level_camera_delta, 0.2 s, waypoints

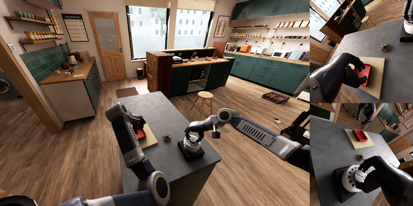R 220 515 417, 1 100 0, -85 1 52, 33, tips 13 22 124, 23 70 125, 5 69 125, -10 43 56, -22 41 51. L -97 478 448, 0 100 0, -39 0 -92, 20, tips 15 -29 124, 24 -65 125, 6 -64 126, -10 -40 66, -22 -39 59. Base. Camera 1489, 0 54 84, 100 0 0

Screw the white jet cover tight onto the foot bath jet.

R499503499500536501485t504528492i498485496m501488495r500500500l500500500 L500500501500500500501t500500500m500500499r500500500l500500500 B500500500
